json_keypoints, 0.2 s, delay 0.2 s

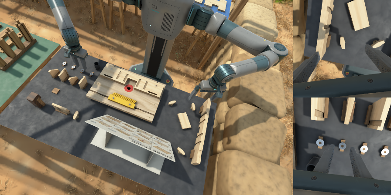R 509 -399 850, 0 0 -100, 0 -100 0, 44. L 470 407 942, 0 0 -100, 38 -93 0, 128. Base. Camera 1047 154 1748, -48 -6 -87, -34 93 13
{"right": {"points": [508.6, -399.1, 969.6, 508.6, -367.5, 849.6, 508.9, -431.2, 849.7]}, "left": {"points": [470.6, 406.7, 1062.2, 497.9, 338.6, 941.8, 442.1, 475.7, 942.5]}, "base": [0.0, 0.0, 0.000]}

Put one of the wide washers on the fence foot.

{"right": {"points": [509.2, -399.9, 942.6, 509.2, -368.2, 822.6, 509.5, -431.9, 822.7]}, "left": {"points": [470.4, 406.8, 1061.9, 497.7, 338.6, 941.6, 442.0, 475.7, 942.3]}, "base": [0.0, 0.0, 0.001]}
